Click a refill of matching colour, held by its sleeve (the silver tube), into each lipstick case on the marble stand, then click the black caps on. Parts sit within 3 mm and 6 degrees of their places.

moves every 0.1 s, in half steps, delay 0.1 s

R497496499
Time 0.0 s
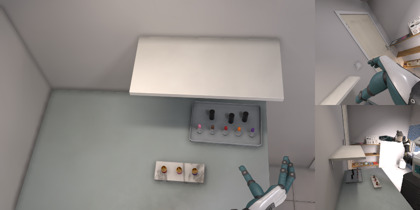C558 R551739346500518598596474505096t515488623i521606624m504606625r487607622l472604602e561754229

Rm500498500
Ri498500500m500481499r500489501l500498501
Ri496500500m500456485r500458494l502476507
Ri495500500m502444462r502436467l506446496
Rm502458456r503448447l507438468
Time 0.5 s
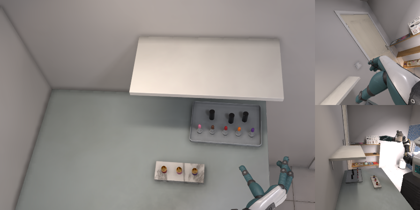C558 R551739346499518598596474505081t515488623i518606624m504562610r488564615l474578609e562754229

Ri498500500m502481468r502475456l504461454
Rl502488462
Rm500499493
Rm500500495r500501495l501501494
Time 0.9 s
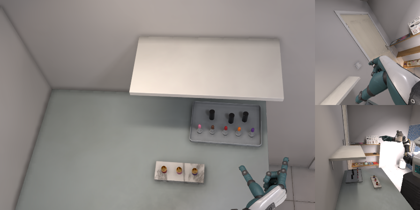C558 R551739346500518598596474505072t515488623i516605624m506543578r490539571l479539562e562754229

R496490495r500500498l500500498
R497476493502500499500r500500498e507486497
R496458491r500500498e508462494
R498442490r500500498e506440493
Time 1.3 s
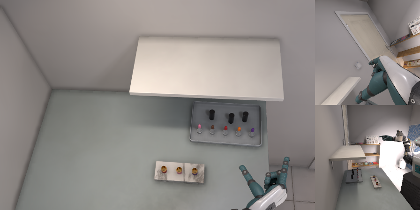C558 R551735345499517599596474505072t515488623i516605624m506544574r490539568l478539560e561750228

R497436493r500501499e497430493
R497442497500500500500r500501499e498434496
R496448502e501436497
R496456502e506440500
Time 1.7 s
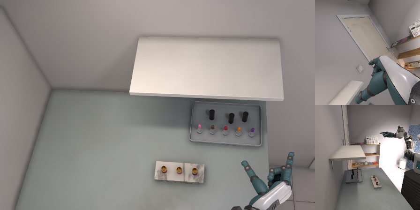C558 R551724344499517599596474505072t515488623i516605624m506544574r490540566l478539560e559736226

R496454502e503438501
R496456502e503438501
R495454504e501438502
R496460506e504440505
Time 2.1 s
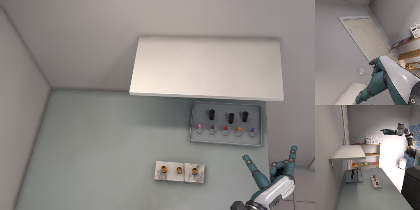C558 R551715344500517599596474505072t515488623i516605624m506544574r490540566l478539560e558723225

R496474506498500501500e510450509
R496490506
hold
R495500504
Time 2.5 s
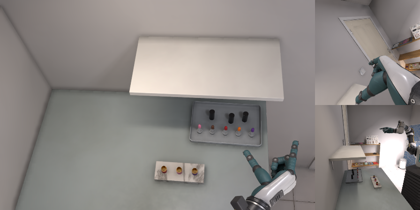C558 R551713345499518598596474505072t515488623i516605624m506544574r490540566l478539560e558715226

hold
hold
hold
B500502506
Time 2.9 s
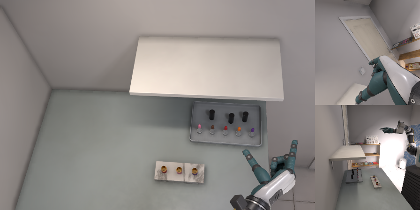C558 R550713345500518598596474505072t515488623i516605624m506544574r490540566l478539560e557715226

B501507521
B502514539
R490496502499500498500 B503520555
B503523564
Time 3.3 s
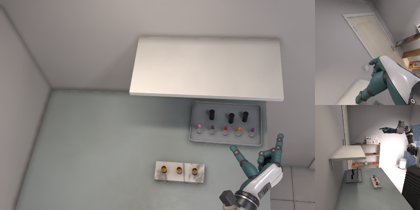C558 R535713353490517598596474515072t515488623i516605624m506544574r490540566l478539560e552714235

B503524567
R498496501 B502522562
B502519553
B502513537
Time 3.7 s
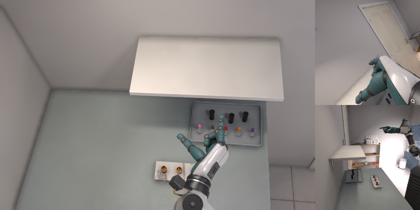C558 R503712364473518595591474531072t515488623i516605624m506544574r490540566l478539560e544715251

B501507519
hold
hold
hold
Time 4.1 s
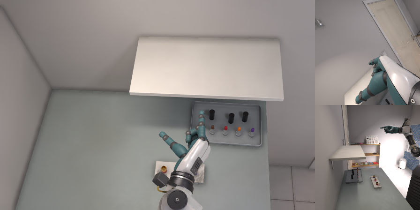C558 R498713365469518594590474534072t515488623i516605624m506544574r490540566l478539560e542716254

hold
hold
hold
hold
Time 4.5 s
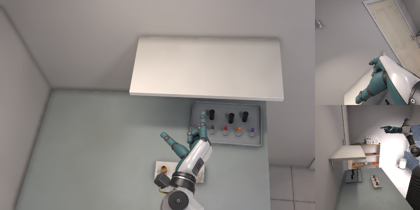C558 R498712365470518594590474534072t515488623i516605624m506544574r490540566l478539560e541715253

hold
hold
hold
R492506506494498511500t500503501i500497501
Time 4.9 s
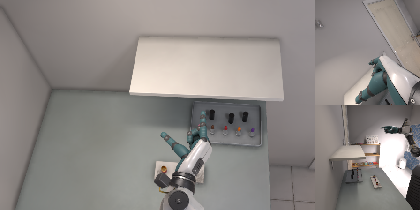C558 R498712365470518594590474534072t515488623i516605624m506544574r490540566l478539560e541715254

R485516515488494524500t500512501i499489501
R477530527479490543500
R470538536472488557500t500513500i500487500
R462548544463486572500t500511500i500487500
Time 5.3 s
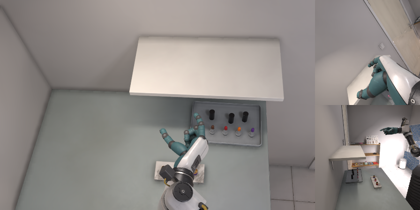C558 R494718369460520589591502541053t515500624i515593625m506544574r490540566l478539560e543716260

R455552547458486580500t500513500i500487500
R450556547451488585500t500514500i500487500
R449554545449490586500t500512500i500488500
R449554543447492585500t500510500i500488500
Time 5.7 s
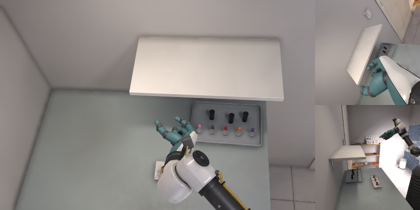C558 R485729378442519579570561537030t515516624i515577625m506544574r490540566l478539560e546719275

R448554541447494585500t500509500i500490500
R452554540444496584500t500508500i500495500
R452552535443496582500t500502500i500497500
R453554533441498583500t500503500
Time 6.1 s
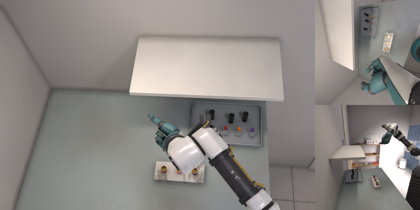C558 R475740386431511572523597507016t515525624i515568625m506543574r490540566l478539560e548728290

R453556528441500583500t500509498i501489498m500500499r500500499l501500499
R455554523441500581500t500502500i500499500m500500501r501500500l501500500
R458554518438502580500t501512497i502488497m500500499r500500499l500500499
R460556514435504579500t500497501i499505501m500500501r500500501l500500501
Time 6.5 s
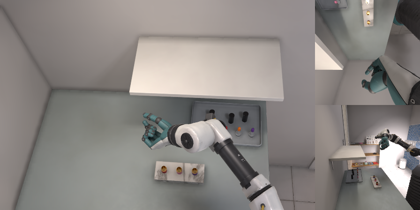C558 R467751391428501570469589467008t515530624i516563625m506543574r490540566l479539559e551741302

R465556510435506579500i499504501
R472556510433510578500
R479556511434514575500
R486558512430520572500
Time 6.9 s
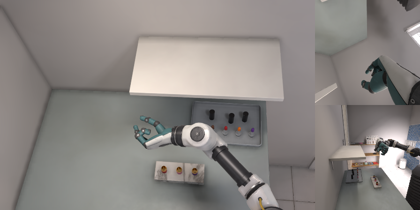C558 R461763394434498575431539440013t515527624i515566625m506543575r490540566l479539560e553758309

R490558513429522569500
R497558514425526564500
R502562516421530561500
R508562520422532556500
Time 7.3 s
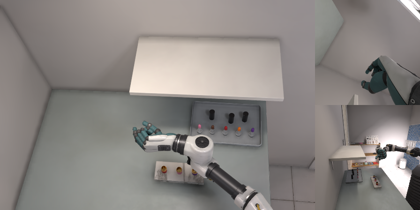C558 R461776398446513583417475450013t515527624i515566626m506544575r490540567l479539560e555777308

R509562522421534550500
R512564523419536545500
R515564526418540538500
R526562532423544534500
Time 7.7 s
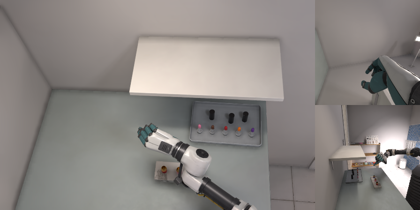C558 R465790403457543580425434496013t515527624i515566626m506543575r490540567l479539560e553795306

R537560537428548530500
R554556540432556530500
R564550540439562530500
R575546540447568533500
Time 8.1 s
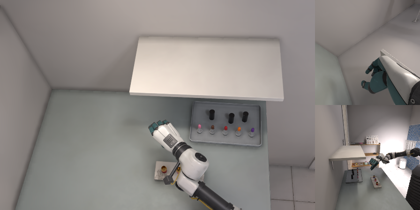C558 R475803410471570565449431552013t515527625i515566626m506543575r490540567l479539560e549806306

R582542535456572534500
R588540530462576538500
R591536525467578540500
R594536517475582543500
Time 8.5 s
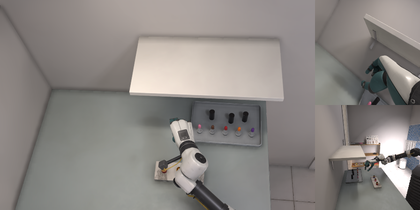C558 R491812416481581555500444583013t515527625i515566626m506544575r490540567l479539560e543815306

R593536509482582544500
R594538502486584545500
R594536498491586545500
R591536490497588545500
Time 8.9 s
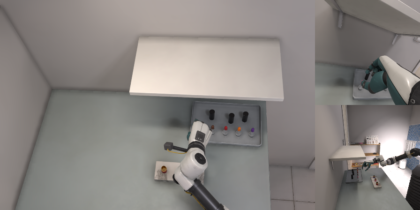C558 R509820418485582555559463572013t515527625i515566626m506544575r490540567l479539560e537822307

R590536487502588542500
R584532483506582536500
R577528481510576528500
R563522480509564522500
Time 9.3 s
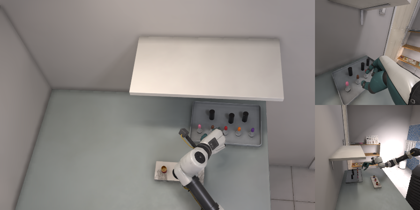C558 R526827415496578563594483528013t515527625i515566626m506544575r490540567l479539560e530827309

R551518481509552516500
R537510485506538510500
R526506489505528507500
R513500495503516503500
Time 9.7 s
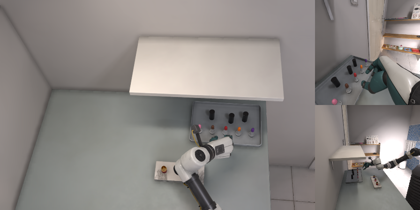C558 R534831413507575566600491499013t515527625i515566626m506543575r490540567l479539560e527829310

R505498496
hold
R500496496500500500500
hold
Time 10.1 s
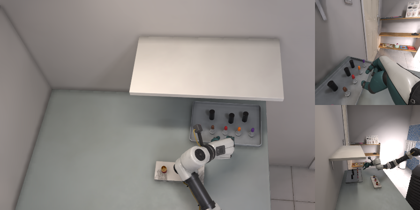C558 R535831413509575566600492496013t515527625i515566626m506543575r490540567l479539560e526829311

hold
R503506512
R509518527499502503500
R517532541497508508500
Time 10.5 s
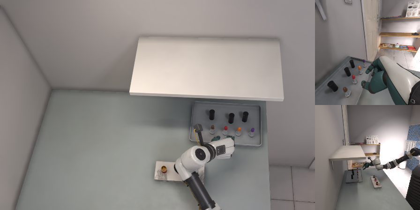C558 R536833415509575566600492496013t515527625i515566626m506544575r490540567l479539560e524830312

R519536546495514513500
R515536541496514512500
R511528532497510508500
R506514515
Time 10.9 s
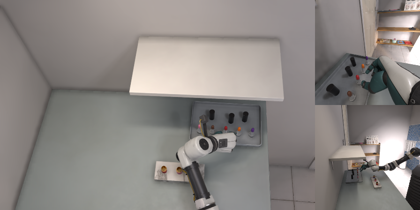C558 R539841423508578562599499488013t515527625i515566626m506544575r490540567l479539560e515829319

R502502506
hold
hold
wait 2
R500494496
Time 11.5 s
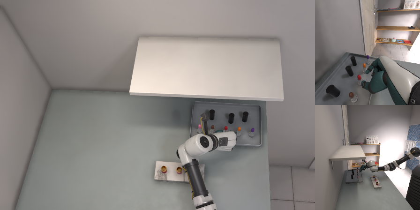C558 R539842424508578562599499487013t515527625i515566626m506543575r490540567l479539560e514829320

R500492494
hold
R498492496
hold
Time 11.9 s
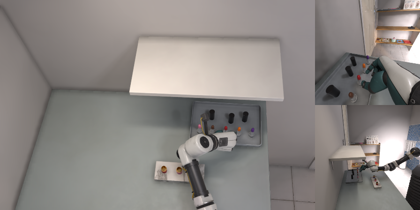C558 R539841424508578562599499487013t515527625i515566626m506543575r490540567l479539560e515829320

hold
hold
R501516513
R503536529t500501500i500499500
R503544533
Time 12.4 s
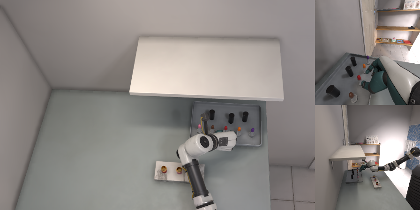C558 R539843426508578562599500487013t515527625i515566626m506543575r490540567l479539560e512829322

R503532527
R501516513
hold
hold
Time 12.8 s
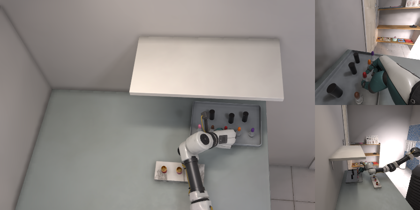C558 R540850431508578562599499487012t515528625i515565626m506543575r490540567l479539560e508828324

Rt500505500i500495500
hold
Rt500505500i500494500
Rt500505500i501494500
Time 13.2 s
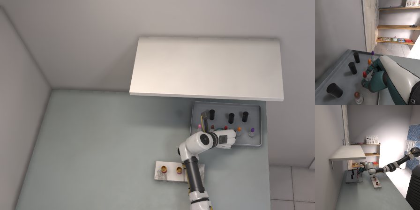C558 R540850431508578562599499487006t515532625i515561626m506543575r490540567l479539560e508828324

Rt499503500i500498500
Rt500504498i501495498m500500499r500500499l500500499
R499496498t500508497i501491497m500500497r500500497l500500497
Rt501510496i502489496l501500497
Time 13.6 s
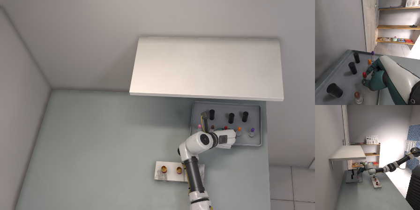C558 R540850431508578562599499487004t515533625i516559626m506544574r490540566l479539560e508828324

Rt501511497m500500497r500500497
Rm500500497r500500497l501501497
Rt501511497m500500497r500500497
Ri501490497m500500497r500500497
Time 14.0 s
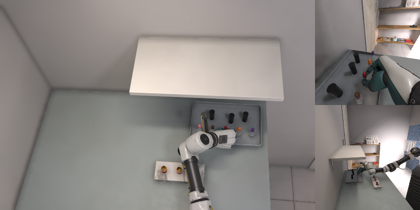C558 R540850431508578562599499487003t515534624i516558625m506544570r490540562l479540556e508828324

Rt502512497m500500497r500500497l500500498
Ri502489496m500500497l500500498
R498484496m500500497r500501497l500500498
R498466496
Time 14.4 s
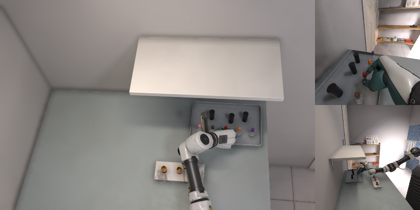C558 R540850431508578562599499487003t515534624i516559626m506544567r490540559l479540553e508828324

R485448489501498502500m500500497l500501498
R461442475501494502500
R437444457501490502500m500501498r499501499
R419452447500488500500
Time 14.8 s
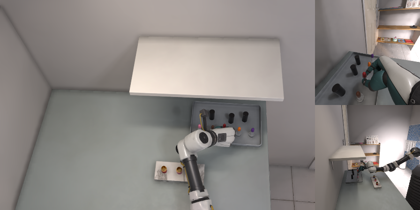C558 R535841428506578563599500490003t515534624i516559625m506544564r490541557l478541551e510829322

R410462440500486500500
R405468438499484503500r500501499l500501500
R404474436499484503500
R402478437499484503500
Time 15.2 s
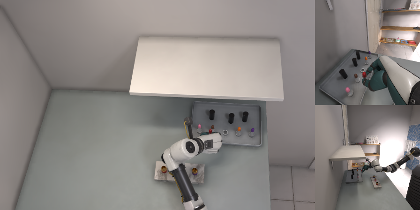C558 R518834417500578563600501499003t515534624i516559625m506545563r490542556l478542551e508835316

R400482436501484502500
R401484435501484502500
R401488433500484500500
R401494433498484501500
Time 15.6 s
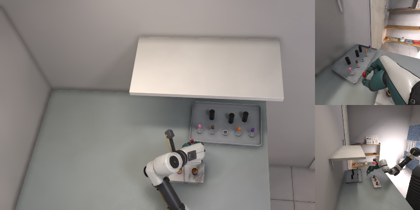C558 R500831405492577563600502510003t515534624i517559625m506545563r490543556l478542551e496843310

R401498435499484503500
R407502439501486502500
R421510446501488502500
R440518460500492500500
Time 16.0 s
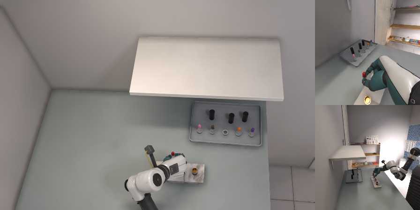C558 R481831392486577562598503519003t515534624i517559625m506545563r490543556l478542551e477849300

R463516474
R485508489500498500500
R496500495
hold
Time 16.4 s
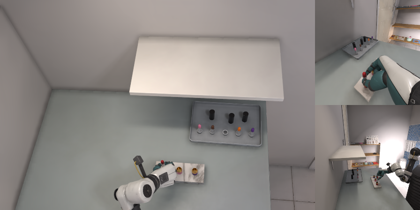C558 R475834388484578561597503522003t515534624i517559625m506545563r490543556l478542551e471850296

Rt503512496
hold
R499500498
R500504500
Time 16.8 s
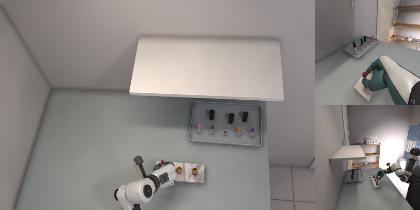C558 R475834388484577561597503522003t517534624i516559625m506545563r490543556l478542551e471850296

R500510500
R500510500
R499510498
R499506498
